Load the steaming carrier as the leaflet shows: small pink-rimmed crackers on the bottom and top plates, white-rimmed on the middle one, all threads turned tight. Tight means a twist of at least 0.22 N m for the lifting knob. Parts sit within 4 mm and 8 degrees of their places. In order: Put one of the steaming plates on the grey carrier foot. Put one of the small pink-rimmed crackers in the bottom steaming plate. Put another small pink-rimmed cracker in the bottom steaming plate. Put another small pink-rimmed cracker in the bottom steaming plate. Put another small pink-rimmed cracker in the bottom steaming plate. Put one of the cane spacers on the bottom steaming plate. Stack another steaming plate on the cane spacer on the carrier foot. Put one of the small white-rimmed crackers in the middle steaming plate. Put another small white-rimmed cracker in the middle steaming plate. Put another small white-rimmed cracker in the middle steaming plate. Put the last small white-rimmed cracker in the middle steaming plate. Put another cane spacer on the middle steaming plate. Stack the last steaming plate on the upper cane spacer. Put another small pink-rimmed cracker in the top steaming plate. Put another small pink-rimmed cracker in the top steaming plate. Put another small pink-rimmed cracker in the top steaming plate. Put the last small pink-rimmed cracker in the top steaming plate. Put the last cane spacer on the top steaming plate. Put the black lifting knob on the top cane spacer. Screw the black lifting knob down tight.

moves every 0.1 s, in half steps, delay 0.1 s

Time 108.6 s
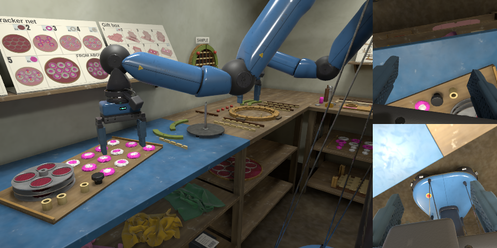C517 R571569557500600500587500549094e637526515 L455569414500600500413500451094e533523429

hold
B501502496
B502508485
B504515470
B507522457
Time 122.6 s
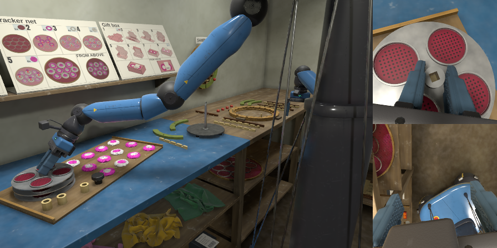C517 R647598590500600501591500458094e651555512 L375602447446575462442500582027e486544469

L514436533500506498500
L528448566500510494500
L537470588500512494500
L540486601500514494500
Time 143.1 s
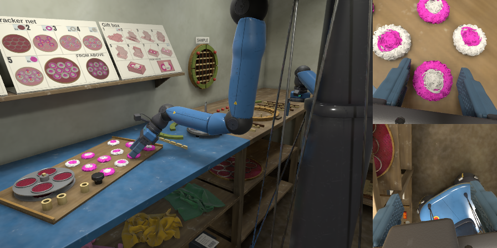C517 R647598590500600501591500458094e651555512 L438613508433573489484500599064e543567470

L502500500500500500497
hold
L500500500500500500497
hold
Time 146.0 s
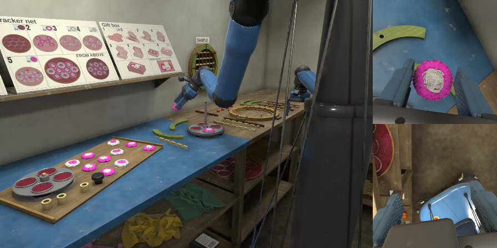C517 R647598591500600500591500458094e651555512 L487581602435575514486471595055e539551518

L602500540500500496500
L602506530494500496500
L603516519490500497500
L604526505488500499500
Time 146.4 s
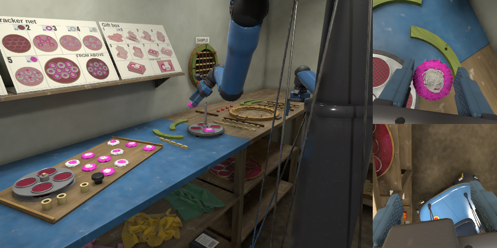C517 R647598591500600500591500458094e651555512 L507581610437577512485472595055e545548523

L599538486484500501500
L592544472482500503500
L581552457478500505500
L569554448476500504500
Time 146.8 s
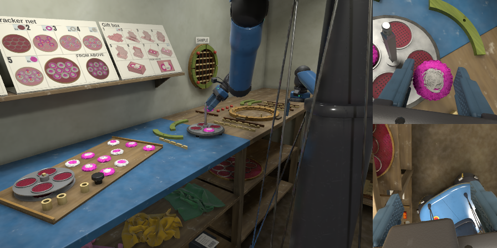C517 R647598591500600500591500458094e651555512 L531591606435576502485485598055e557544526

L551550449478500505500
L533538456482502505500
L516520475
L504506492
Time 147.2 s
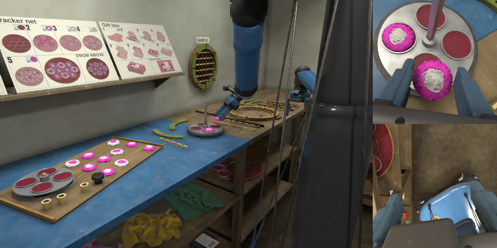C517 R647598591500600500591500458094e651555512 L541600596432573491486500599055e561545525

hold
hold
L500500500
L498502500
L486510497
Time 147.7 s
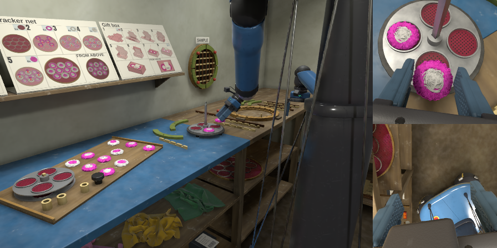C517 R647598591500600500591500458094e651555512 L541601596432573491486500599055e561545525

L472518494
L470526494
L476528496
L486524497
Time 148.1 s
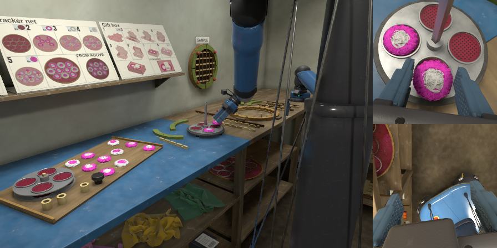C517 R647598590500600501591500458094e651555512 L536606595432573491486500599055e559546524

L496518500500500500509
hold
hold
L500500498
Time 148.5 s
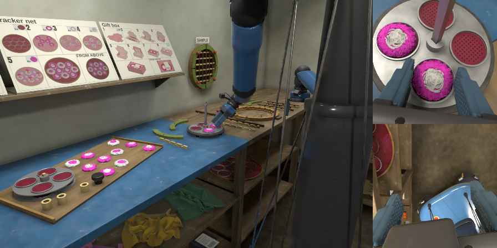C517 R647598591500600500591500458094e651555512 L535609595432573490486500599059e558545525

hold
hold
hold
L510474503
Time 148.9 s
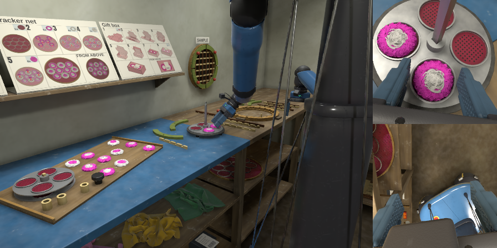C517 R647598591500600500591500458094e651555512 L535609595432573491486500599064e558546524

L516448503500498498500
L494428500502494494500
L462422496503488490500
L434430492505486488500
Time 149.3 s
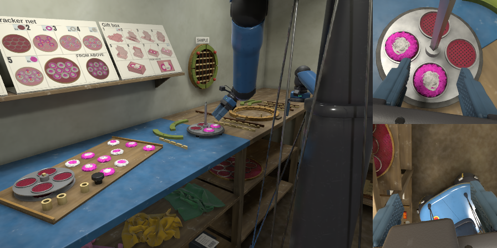C517 R647598590500600500591500458094e651555512 L533595595436576489482499598064e556547523

L417446487505486488500
L409460478505486490500
L405468474504486492500
L406478468504486492500
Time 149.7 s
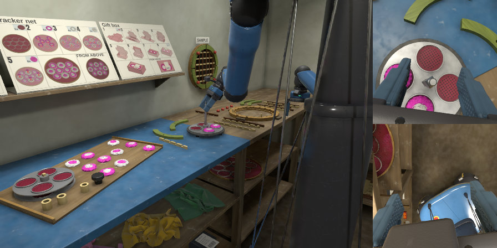C517 R647598591500600500591500458094e651555512 L514585591444582486471497596064e546550520

L404484466504486494509
L404492460504486494500
L407496456504486494500
L409500450504488496500
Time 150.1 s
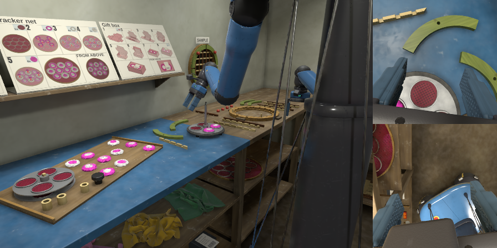C517 R647598591500600500591500458094e651555512 L493583582450585483461496592073e537552516

L413506446504488496500
L418512441504486494500
L420514437502486494500
L424518433502488494500
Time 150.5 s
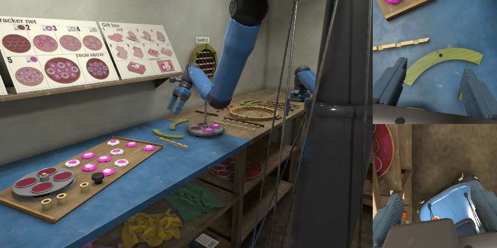C517 R647598590500600500591500458094e651555512 L474585570456588481452495588073e529555510

L430522429504488492500
L437528424505488490500
L443532422505488490500
L453536417505490488500
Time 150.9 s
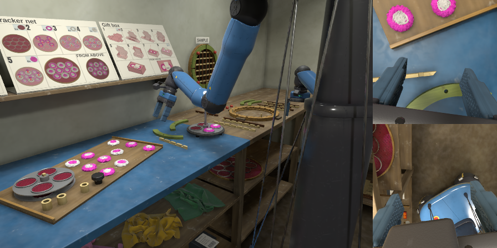C517 R647598591500600500591500458094e651555512 L461590556463591480445496583073e525557503

L461538415505490486500
L473540414507490484500
L487540419509492483500
L498534434509494483500
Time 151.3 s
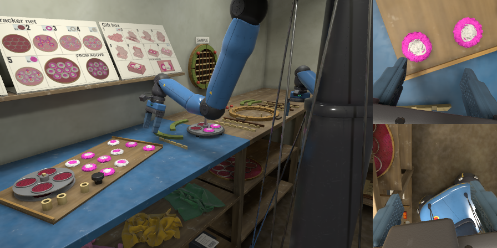C517 R647598591500600500591500458094e651555512 L453600535477596483438499578073e523561490

L505524452507496486500
L506512474504498492500
hold
hold
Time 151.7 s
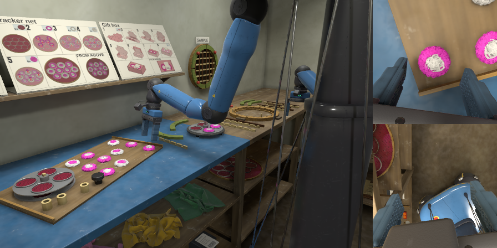C517 R647598590500600501591500458094e651555512 L454604529484598487437500577073e524562486

hold
L496526496
L492550494500500500497
L492552494
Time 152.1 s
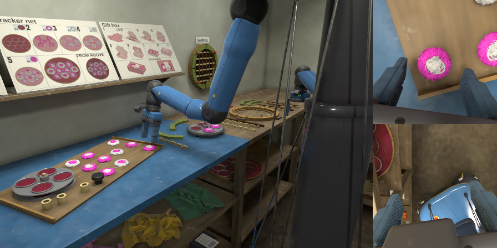C517 R647598591500600501591500458094e651555512 L454608528484598487437500577073e524562486

L494540498
L498524498500502500497
hold
L500498500500500502500
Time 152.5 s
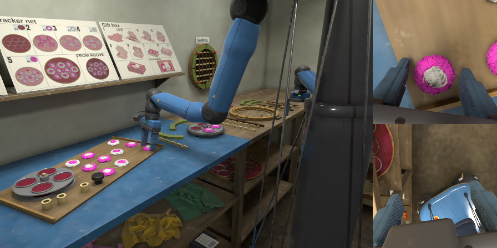C517 R647598591500600500591500458094e651555512 L453615528484598487437501578067e524562485

L500498500500500502497
L500500500500500500500
L500500500500500500497
hold
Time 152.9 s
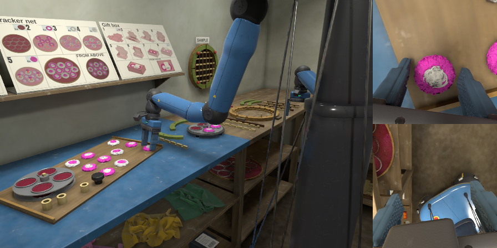C517 R647598590500600501591500458094e651555512 L453615528484598487437500578061e524562485

L500498500500500500497
hold
L500500500500500500497
L500500500
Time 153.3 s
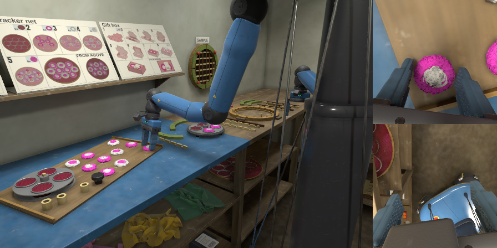C517 R647598590500600501591500458094e651555512 L453615528484598486437500578056e524562485

L500500500500500500497
hold
L500496500
L502476506
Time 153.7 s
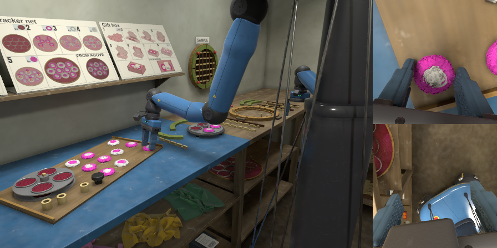C517 R647598590500600501591500458094e651555512 L453615528484598486437500578055e524562485

L505454516500500500497
L511452547502500500500
L519462579
L524470596502500498500
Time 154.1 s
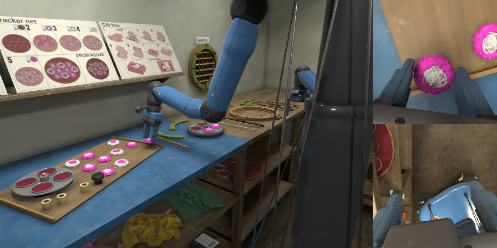C517 R647598590500600501591500458094e651555512 L454606535483598487437499578055e523561488

L528474598504500498500
L534474596504500500500
L538474595504500502500
L542476591506498502500
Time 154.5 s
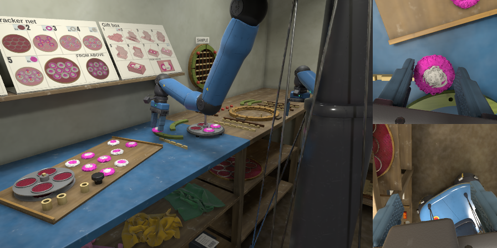C517 R647598591500600500591500458094e651555512 L462600559483598489437497578055e520556502

L546476589506498500500
L553476587506500500500
L557476586506500500500
L559478582504498500500
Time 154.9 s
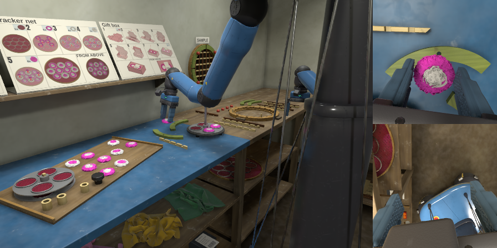C517 R647598591500600500591500458094e651555512 L474595578482598493436494577055e522551513

L563478578504498500500
L569480575506498498500
L574482573506496498500
L578484567
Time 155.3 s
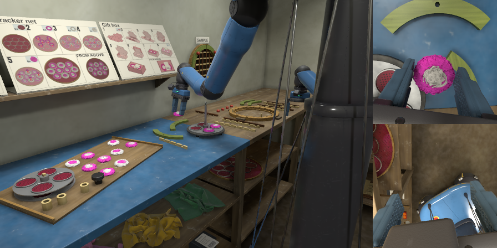C517 R647598591500600501591500458094e651555512 L489591595483598496434492575055e526545523

L582488561502496498500
L587498556500494498500
L589508546498492498500
L585526525494490498500
